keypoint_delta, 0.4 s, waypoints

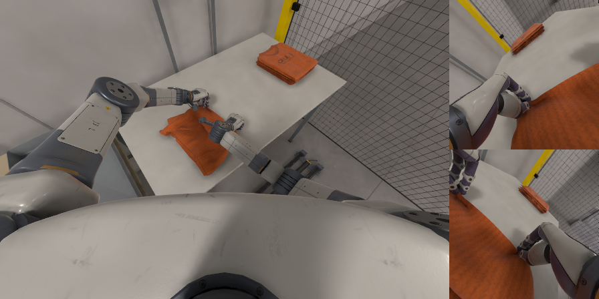R 45 651 467, 14 96 23, 49 -27 83, 0, tips 14 41 124, 22 50 126, 5 51 126, -13 47 122, -28 49 109. L -105 650 619, 19 96 19, -65 27 -71, 0, tips 15 -38 124, 22 -50 126, 8 -50 126, -13 -47 121, -28 -49 110. Base. Head 0 63. Camera 1516, 0 89 45, 100 0 0

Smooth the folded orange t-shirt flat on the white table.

R512511512498501496499502496t505535481i496478489m499489494r500500500l500501500 L513512512496501497496502497t504467484i497521489m497511493r500500500l500500500 B500500500 E500499
